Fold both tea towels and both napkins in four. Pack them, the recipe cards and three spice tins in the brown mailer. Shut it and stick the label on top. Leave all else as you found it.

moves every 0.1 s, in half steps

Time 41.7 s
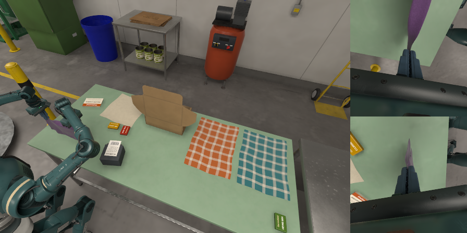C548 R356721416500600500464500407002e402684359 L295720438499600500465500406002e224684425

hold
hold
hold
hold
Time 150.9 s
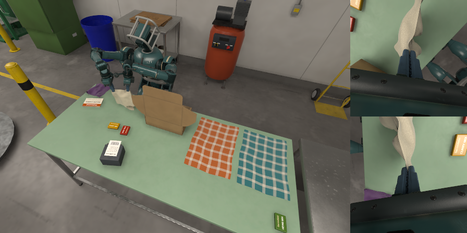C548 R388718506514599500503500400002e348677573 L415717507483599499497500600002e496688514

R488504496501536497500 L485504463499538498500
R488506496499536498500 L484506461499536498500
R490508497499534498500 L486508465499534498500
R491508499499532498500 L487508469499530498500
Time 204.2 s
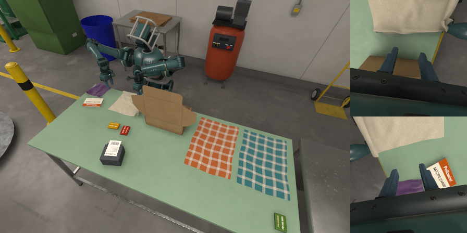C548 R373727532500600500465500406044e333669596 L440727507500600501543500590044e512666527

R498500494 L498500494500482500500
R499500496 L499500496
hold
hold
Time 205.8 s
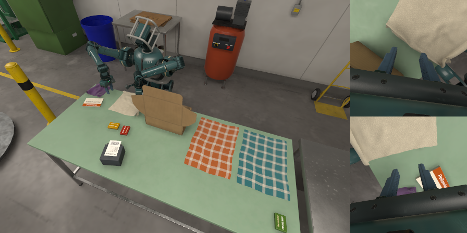C548 R373735523500600501465501406041e336672589 L435735501488599496479502598048e511666527

R502518480 L488518485501466508500e502512493
R500518483 L490518484499464509500e499512492
R500518481 L490516482496464508500
R501516478 L490514482496466506500e496506495
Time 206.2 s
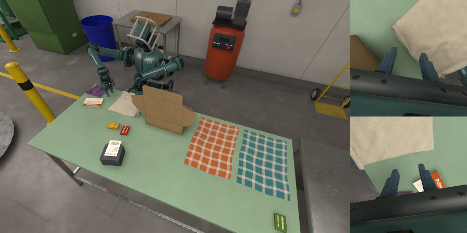C548 R374739519500600501465500406041e337673585 L433739497484598491454501589048e511668525

R501516478 L490514482496466506500e495512491
R498516477 L488514479494466506500e493508492
R498514475 L488514477494466506500
R500512475 L488514477494464506500e485504495
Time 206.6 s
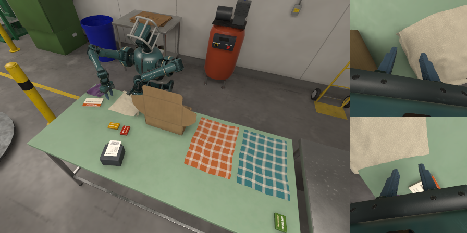C548 R374742515500600501465501406041e339675581 L430742493483597483434501575048e509669524

R500516475 L490514478494464506500e488510491
R500516477 L490514478494466506500
R498518477 L490514478493466505500
R497520480 L491518480493464505500e481506494
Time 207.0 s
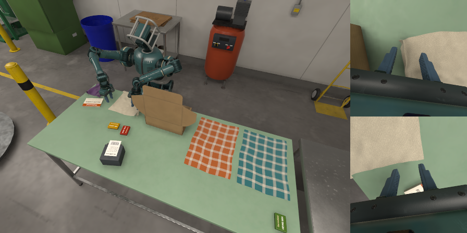C548 R373746510500600501465501406041e341678578 L428745488485596475417502556048e506670523

R498524482 L493520481494466506500e486516490
R499528485 L495526485496468506500e486516490
R500532487 L495530487495472504500e485518488
R499544492 L497542491497484503500e491530482
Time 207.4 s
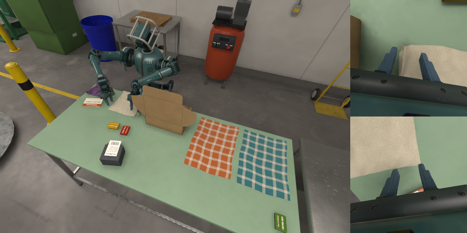C548 R373752507500600501465501406041e343681575 L427751485488594468407500536048e503674521

R500552494 L497552492499494503500e493534481
R499550496 L499548496
R499538498 L499536498
R500520500 L500520500
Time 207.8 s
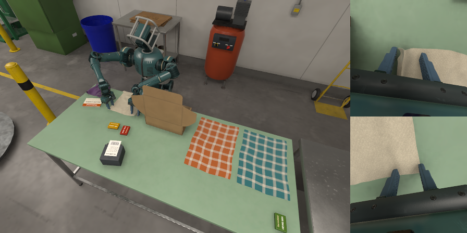C548 R373761506500600501465501406041e342686572 L427760484488594468406500535048e502679518

hold
R500500500
hold
L500500500500500500492
L500502500
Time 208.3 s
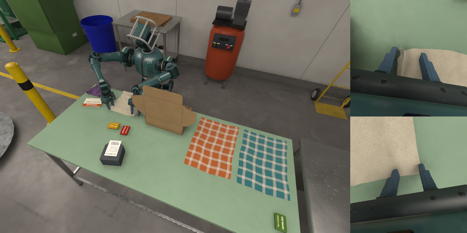C548 R373761506500600501465500406041e342686572 L427760484488594468406500535043e501680517

L500504500500500500492
L500504500500500500492
hold
L500500500500500500492
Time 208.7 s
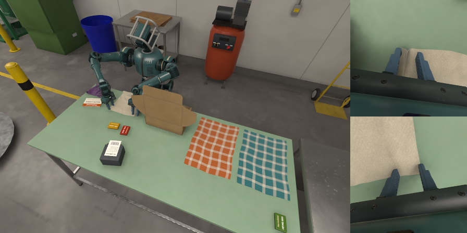C548 R373761506500600501465500406041e342686572 L427761484488594468406500535028e501680517

hold
hold
L500500500500500500492
hold
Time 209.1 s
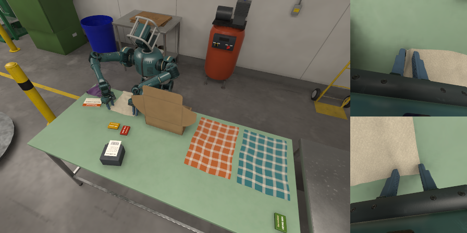C548 R373761506500600501465500406041e342686572 L427761484488594468406500535016e501680517

L500500500500500500496
hold
hold
hold
L500500500500500500495
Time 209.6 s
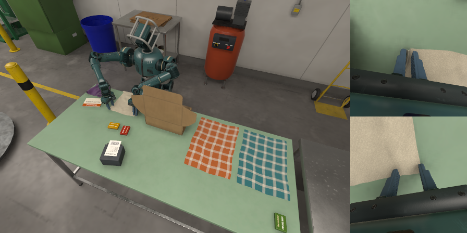C548 R373761506500600501465500406041e342686572 L427761484488594468406500535008e501680517

hold
L500500500500500500497
hold
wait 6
R500502500
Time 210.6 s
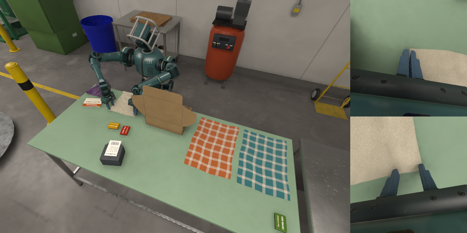C548 R373761506500600501465500406041e342686572 L427761484488594468406500535003e501680517

R500506500
R500508500
R500508500
R500508500
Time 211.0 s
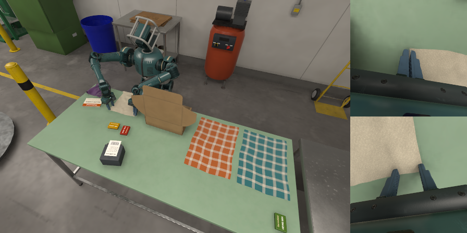C548 R373763506500600501465500406041e342687572 L427761484488594468406500535003e501680517

R500508500
R500510500
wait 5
R500510500500500500494
R500508500
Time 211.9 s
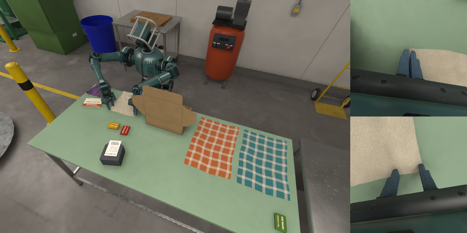C548 R373763506500600500465500406041e342687572 L427761484488594468406500535003e501680517

hold
hold
R498508501500500500493
hold
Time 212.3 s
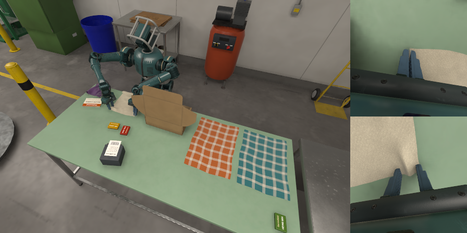C548 R373763506500600500465500406029e342687572 L427761484488594468406500535003e501680517

hold
R500510500
R500510500500500500494
hold
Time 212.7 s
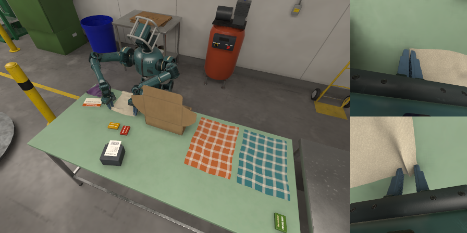C548 R373763506500600500465500406023e342687572 L427760484488594468406500535003e501680517

R498508501
hold
R498508501500500500494
hold
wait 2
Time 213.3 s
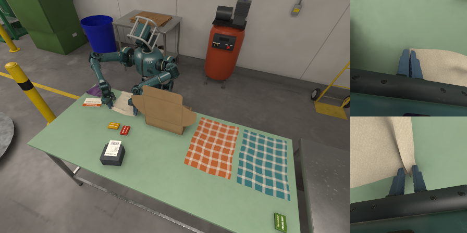C548 R373763506500600500465500406017e342687572 L427761484488594468406500535003e501680517

R498510501502500499493
hold
hold
R500508500
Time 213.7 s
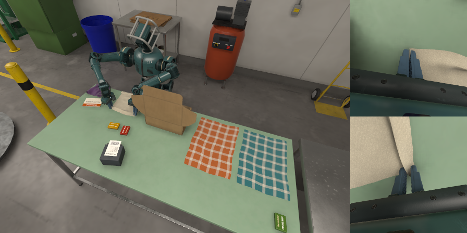C548 R373763506500600500465500406011e342687572 L427760484488594468406500535003e501680517

R500508500500500500496
hold
R499508503500500500497
hold
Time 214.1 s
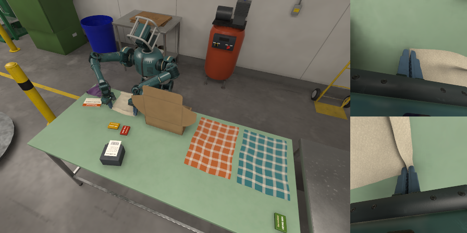C548 R373763506500600500465500406002e342687572 L427761484488594468406500535003e501680517

hold
hold
R500510500
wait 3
R499494504 L499488504
R500478511 L499474509
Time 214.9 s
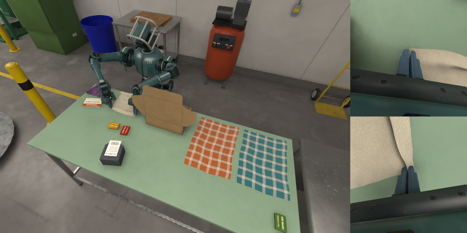C548 R373762507500600500465500406002e342687572 L427759485488594468406500535003e501679517

R499454515 L501458515
R500438517 L500448517
R499432515498500501500 L500442517497500499500
R499434515 L499440515496500499500e507466519
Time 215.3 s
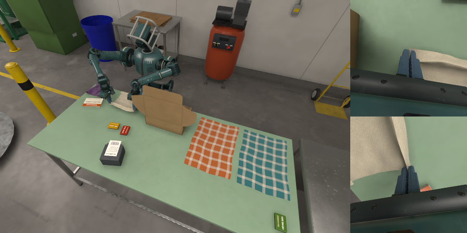C548 R373749510500600499465499406002e340681577 L427748488488594467407500535003e504675520

R498434513496500501500 L498438513492500503500e510464522
R498432513494500502500 L496434514489500504500
R496432514492500503500 L496432514487500505500
R496432514492500503500 L496432512487500505500
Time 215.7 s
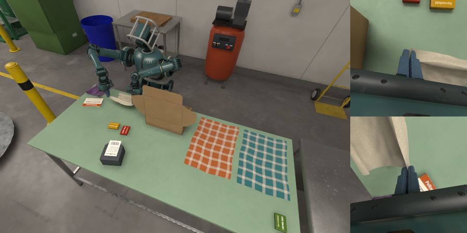C548 R372735513498600495465494407002e339674582 L426734491485590460406500535003e506668525

R496432512492500503500 L497432510487500505500
R498432511492500503500 L497430510485500505500e514468527
R497434510492500503500 L496430508485500505500e513468530
R498434505492500503500 L496430506487500507500e511472526
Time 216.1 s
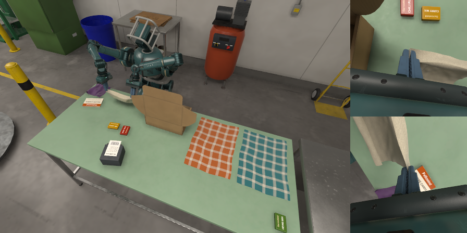C548 R372721515497599489465488407002e339669588 L426720493482585451407500536003e509662530

R497434503493500505500 L496428501486500507500
R496434501493500505500 L496428499483500506500
R496436499492500503500 L495430498483500506500
R494436496491500503500 L494428496483500506500
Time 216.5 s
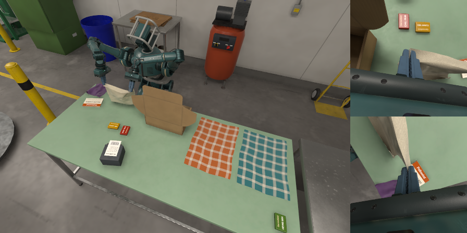C548 R371708515495599484465483408002e341664591 L424705493478578441407500536003e511657534

R494438494491500503500 L496430495481500507500e507478525
R495436491491500503500 L494430496481500507500e506478528
R495442491492500503500 L494434496484500508500e504482522
R495450491493500505500 L495440493486500507500
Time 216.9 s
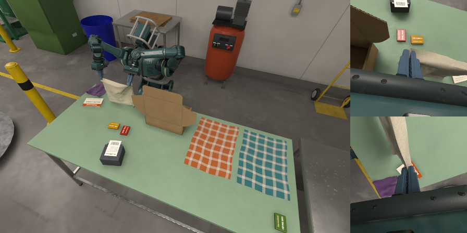C548 R369695513492597478465477409002e344660592 L424690492474569432406500535003e512653539

R495462491495500504500 L498454494487500505500
R497472492496500501500 L499468496491500503500
R499486496 L497482497494500502500
R499496498498500501500
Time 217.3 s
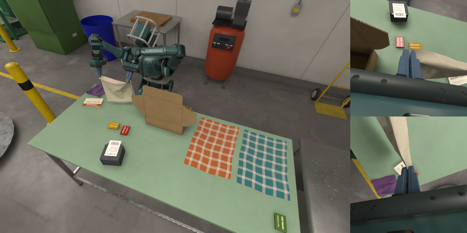C548 R369690512491597476466474410002e346659592 L423684491473564428406500535003e512652541

hold
hold
hold
hold
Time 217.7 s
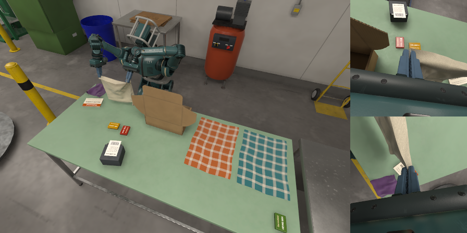C548 R369690512491596475466474410002e346659592 L423684491473564428406500535003e512652541

hold
hold
hold
hold
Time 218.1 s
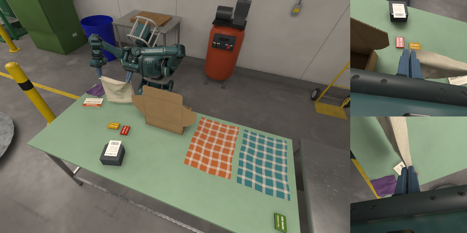C548 R369690512491596475466474410002e346659592 L423684491473564428407500535003e512652541

hold
hold
hold
hold
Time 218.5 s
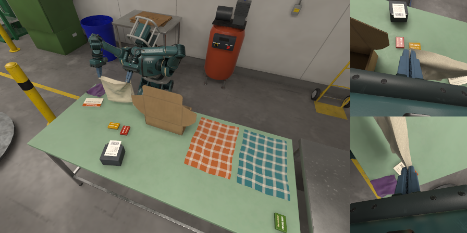C548 R369690512491596475466474410002e346659592 L423684491473564428406500535003e512652541

hold
hold
hold
hold
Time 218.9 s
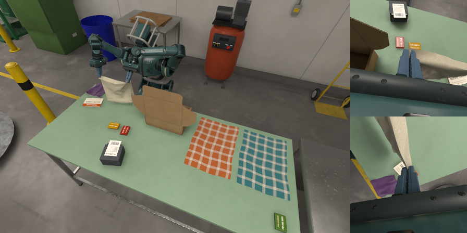C548 R369690512491596475466474410002e346659592 L423684491473564428406500535003e512652541

hold
hold
hold
hold
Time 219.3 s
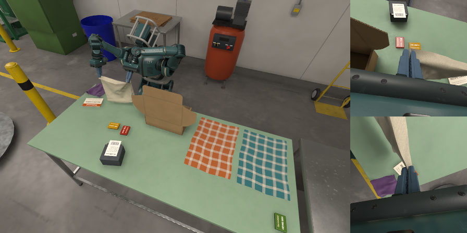C548 R369690512491596475466474410002e346659592 L423684491473564428406500535003e512652541

hold
hold
hold
hold
R491500480 L493502479502500499500
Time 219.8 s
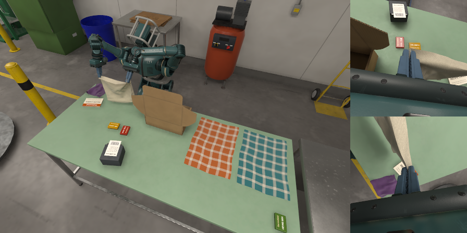C548 R369690512491596475466474410002e346659592 L423684491473564428407500535003e512652541

R482502455 L483504457504500499500
R476508437 L477512440504500499500
R475518435 L476518438504500499500e467514478
R480536450 L481536452e474516480
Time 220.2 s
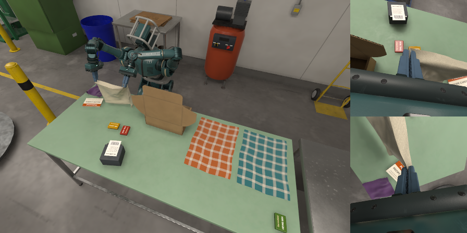C548 R364693500491597476466474410002e350662584 L419687479474567430406500535003e507655536

R489556468 L487556470e484516480
R500564500 L500564500500500500500e504512488
R513560531500500500500e464502532 L513558531e518504498
R521554558 L522552558e528498507
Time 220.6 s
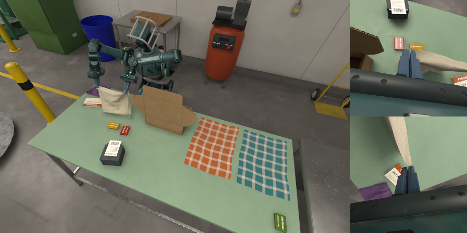C548 R365705501491596475466474410002e346665584 L419700481474567430406500535003e506657534

R526550569 L528550568e529494511
R526554569 L528552567e525496510
R524554563 L526554561e518498509
R523556560 L524556557e513498506
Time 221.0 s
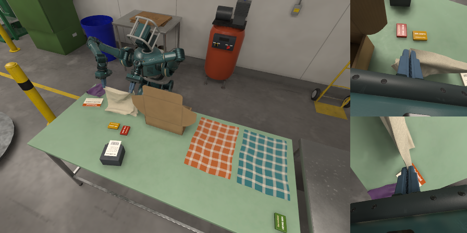C548 R370716515491596475466473410002e338665594 L425711494474567430406500535003e511656536

R522554558502502499500 L524554555e508498504
R520552552 L521552554e503498501
R517546547502500499500 L518546547
R513534538 L515536537
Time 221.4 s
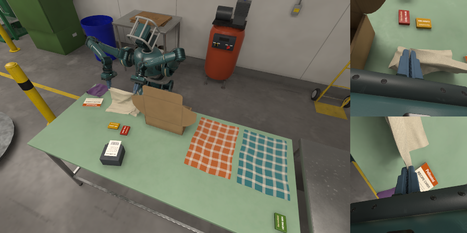C548 R374726526491597476466474410002e334666599 L429721505474567430406500535003e512656536

R509524526 L511526526
R505514515 L505512515
hold
R500500500 L500500500
hold
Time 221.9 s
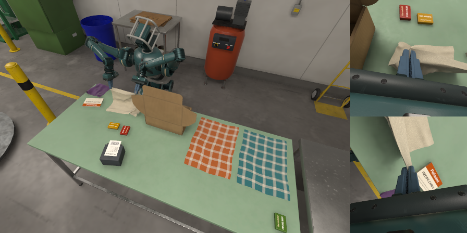C548 R375729528491597476466474410002e333667600 L430723507474567430406500535003e512656536

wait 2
R501502502 L501502502502500499500
R504512511502498499500 L507512514508500497500
R509526525502496499500 L515524531515500495500
R512540540504492501500 L523538547522500490500e506502500
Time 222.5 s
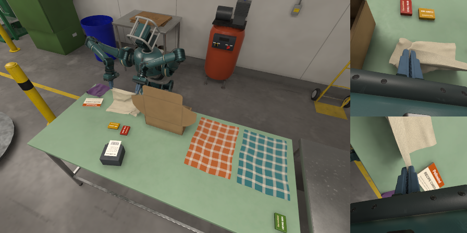C548 R376731530492597476467475409002e332667601 L431726510475571434406500535003e513657536

R515548548507490502500 L528546556528500488500e506504498
R517550549509488501500 L529550560531500487500e504508494
R517548547508488499500 L529552560531500487500e502512489
R514548546508488499500 L528554562531500487500e497514484
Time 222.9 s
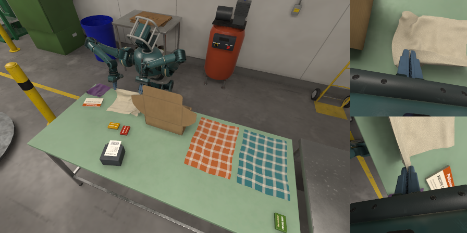C548 R380741540493598480475479406002e330670602 L436736523481585451407500536003e513658534

R513548544509488501500 L526552561533500486500e491516482
R513552544509486501500 L528554560533500484500
R513554544509484501500 L527554558529500486500
R511544537507486502500 L522544545522498490500
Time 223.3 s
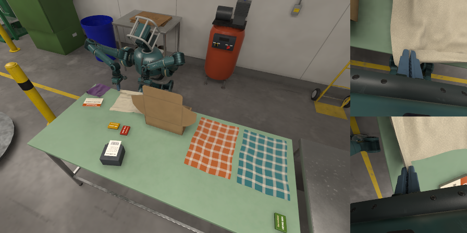C548 R383751549495599485484485402002e328672600 L441746535488595471407499536003e511662530

R507532527504492501500 L518532532516498492500
R501516515503496501500 L512516515
L506506506
hold
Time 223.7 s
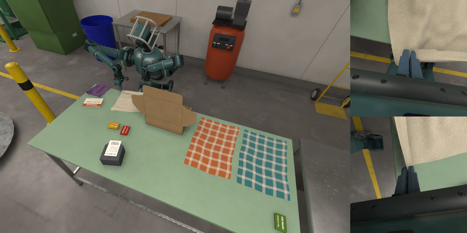C548 R385755553496599487488486402002e328674600 L442750540491597478406499535003e510663529

hold
hold
R496486489 L502488489499498498500
R498472477497500499500 L500476477499494498500
R497462463497500497500 L497468463497490499500
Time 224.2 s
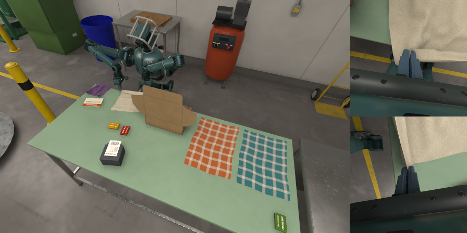C548 R385753551497599486488486402002e328673600 L442748538491597478406499533003e512663529

R496462453495500498500 L494466453495488498500
R494470441e514490485 L490474442496488499500e506496506
R491480433496500499500e517494477 L489484432496490499500
R491488431 L490492429496490501500
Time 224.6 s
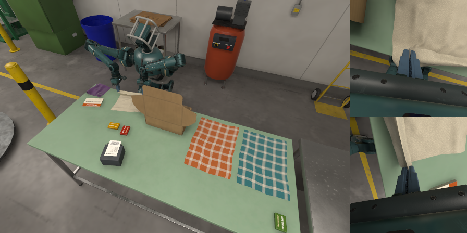C548 R384747540498599484488484402002e330672597 L441743527493597475403500526003e513663530

R489498434496500499500 L488498430498490501500
R490510436496500501500 L489512434498488501500
R491522438494500502500 L489528438498490501500
R490530442494500502500 L488538443498492501500
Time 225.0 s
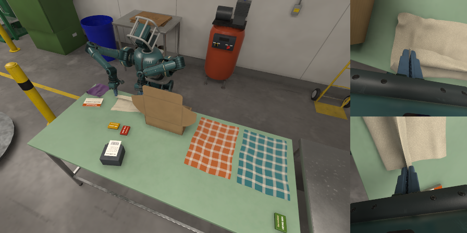C548 R382749526498598482488482402002e333674590 L439745513495596473402500518003e512667526

R492534448 L488542447500492500500
R492536454497500499500 L489542455500492500500e475518483
R493536462497500499500 L492542465498494501500
R494530472 L495534474498496501500
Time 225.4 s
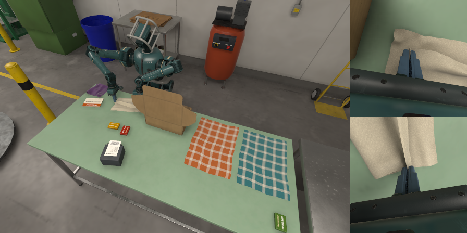C548 R380756517498598480488480403002e335679583 L437754503497596473401500513003e507671522

R495522480 L496528482
R499510490 L497514492500498500500
R499504498 L499506498
hold
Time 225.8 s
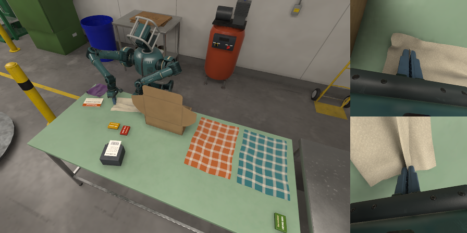C548 R380759514498598479488479403002e336681581 L436758501497596473401501512003e505674521

hold
hold
R499496492 L499498496
R499494485 L499498490
R498494482 L500500487
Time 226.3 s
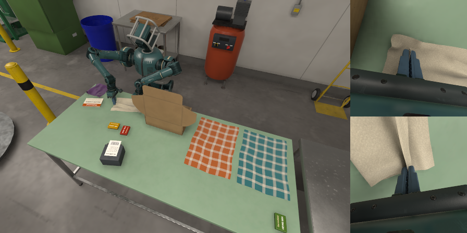C548 R380759513498598480488479403002e336681581 L436758500497596473401500512003e506674521

R498494482 L500502487
R497492480 L500500489
R500494481 L500500489
R500496487 L500500494
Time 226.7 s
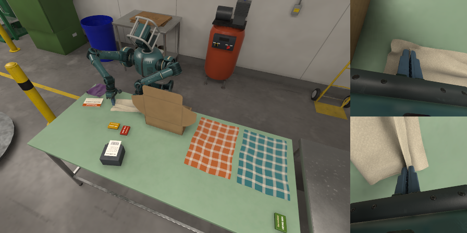C548 R379757509498598480488480403002e338682579 L436758497497596473401500512003e506675520

hold
hold
L500500500
R500500500500500500538 L500500500500500500538
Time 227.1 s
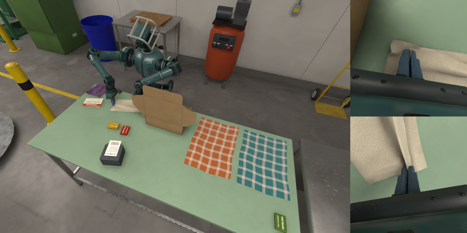C548 R379757508498598480488480403002e338682579 L436758497497596473401501512003e506675520

hold
hold
hold
hold
